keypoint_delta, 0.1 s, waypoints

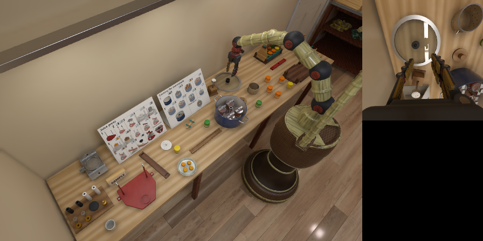R 413 1268 1384, 0 100 -1, 64 -1 -77, 53. Base. Camera 1435, 0 82 57, 100 0 0

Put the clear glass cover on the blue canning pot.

R503544537498500506504502498 B500501500
